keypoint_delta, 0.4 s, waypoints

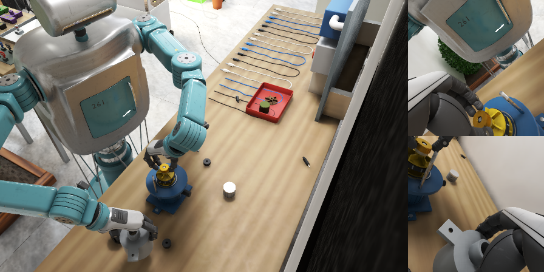R -212 807 395, 0 100 0, 100 0 8, 72, tips 15 4 124, 21 90 126, 4 91 125. L -144 769 594, 1 100 0, 91 -1 -41, 30, tips 16 -25 124, 21 -69 125, 4 -70 125. Camera 920, -2 73 68, 100 3 0

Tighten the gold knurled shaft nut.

R501499501514501500484501498t500519499i500488500m501492499 L499500501503500545496499456t499502500i500500500m500500500
